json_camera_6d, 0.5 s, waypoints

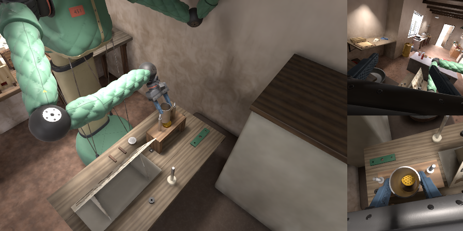R -43 -39 1131, 39 83 40, -64 56 -53, 57. L 279 -630 858, -22 78 -59, -97 -20 10, 110. Camera 1084, 6 -65 -76
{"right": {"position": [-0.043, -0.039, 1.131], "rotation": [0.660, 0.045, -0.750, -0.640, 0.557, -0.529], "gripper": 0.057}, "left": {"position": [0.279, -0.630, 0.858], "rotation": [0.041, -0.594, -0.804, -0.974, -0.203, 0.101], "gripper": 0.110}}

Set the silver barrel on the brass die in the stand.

{"right": {"position": [-0.030, -0.024, 1.133], "rotation": [0.659, 0.045, -0.750, -0.640, 0.557, -0.529], "gripper": 0.047}, "left": {"position": [0.279, -0.630, 0.858], "rotation": [0.039, -0.594, -0.804, -0.974, -0.202, 0.102], "gripper": 0.110}}
